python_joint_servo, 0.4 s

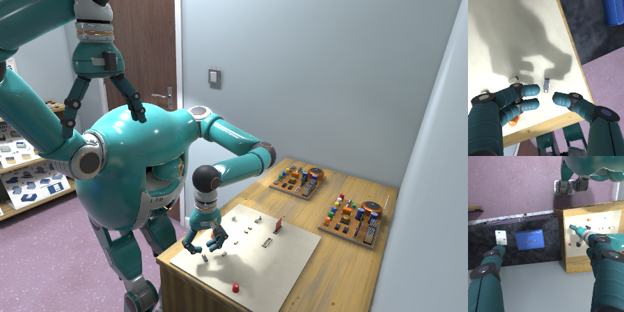R joints 29 146 29 86 -31 113 121, 330 -291 448, 0 0 -100, 0 100 0, 126, tips 0 -75 146, 12 74 147, -12 74 147. L joints 105 22 -67 95 -98 97 -21, 413 -90 39, 0 0 -100, -42 -91 0, 17, tips 0 18 130, 12 -16 130, -12 -17 131. Torso joints 402. Base. Camera 850 -575 624, -54 74 -40, 79 61 5
right.servo_j([0.506, 2.557, 0.509, 1.493, -0.538, 1.979, 2.111])
right.gripper.move(0.126)
right.move_thumb(0.000, -0.075, 0.146)
right.move_index(0.012, 0.074, 0.147)
right.move_middle(-0.012, 0.074, 0.147)
left.servo_j([1.838, 0.388, -1.168, 1.651, -1.705, 1.692, -0.372])
left.gripper.move(0.017)
left.move_thumb(0.000, 0.018, 0.130)
left.move_index(0.012, -0.016, 0.130)
left.move_middle(-0.012, -0.017, 0.131)
torso.move(0.402)
base.move(0.000, 0.000, 0.000)

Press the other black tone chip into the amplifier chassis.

left.servo_j([1.836, 0.383, -1.172, 1.645, -1.709, 1.689, -0.372])
left.move_thumb(0.000, 0.018, 0.129)
left.move_middle(-0.012, -0.016, 0.130)
